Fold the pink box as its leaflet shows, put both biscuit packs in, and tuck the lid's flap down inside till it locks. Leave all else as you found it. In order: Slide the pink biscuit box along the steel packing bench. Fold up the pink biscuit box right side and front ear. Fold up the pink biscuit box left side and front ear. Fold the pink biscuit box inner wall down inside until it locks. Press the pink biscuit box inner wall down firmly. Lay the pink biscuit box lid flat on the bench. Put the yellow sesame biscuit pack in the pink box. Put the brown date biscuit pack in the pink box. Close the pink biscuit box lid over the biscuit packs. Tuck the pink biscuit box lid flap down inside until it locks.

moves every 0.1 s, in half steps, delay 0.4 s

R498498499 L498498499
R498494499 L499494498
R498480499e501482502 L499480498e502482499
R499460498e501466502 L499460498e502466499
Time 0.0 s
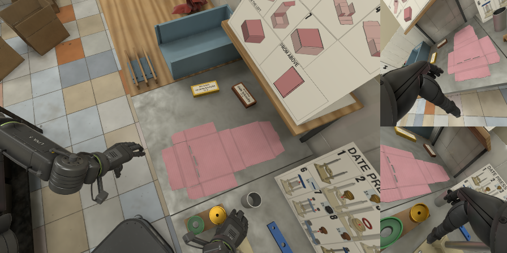C567 R523672240500600500569500573081t513490603i518589604m503589605r489590602l476588586e529636150 L450656283500600500431500427080t513510603i518411604m503410605r489410602l476412586e364614296

R499442498e501450502 L498442499e500452500
R498440499e501446502 L498440499e500448500
R498444499e501448502 L498444499e502448499
R498452499e501452502 L498452499e502450501
R499464498e500458500 L499464498e503456503
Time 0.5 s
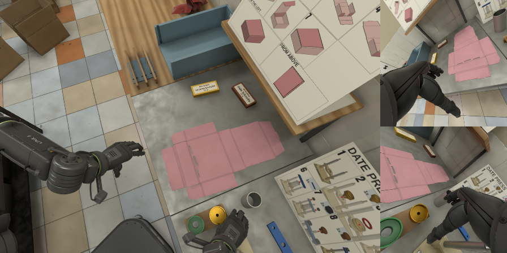C567 R523668240500600500569500573081t513490603i518589604m503589605r489590602l476588586e529632150 L450652283500600500431499427080t513510603i518411604m503410605r489410602l476412586e364609296

hold
hold
hold
hold
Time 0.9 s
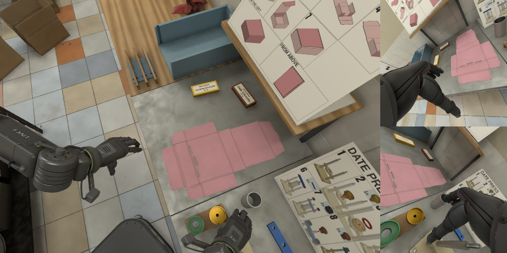C567 R523660240500600500569500573081t513490603i518589604m503589605r489590602l476588586e529625150 L450643283500600500432499427080t513510603i518411604m503410605r489410602l476412586e364603296

hold
L498498499
hold
B501505496
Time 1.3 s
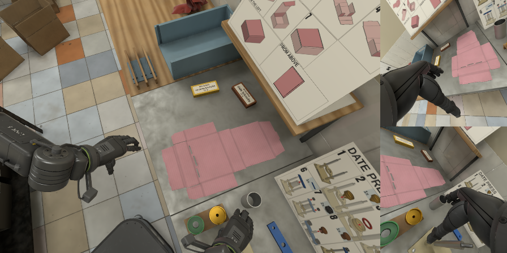C567 R523657240500600500569500573081t513490603i518589604m503589605r489590602l476588586e529622150 L450641283500600500431499427080t513510603i518411604m503410605r489410602l476412586e364599296

B503513489
B507524480
B510535472
B512545464
R495498505 B515552457
B517558452
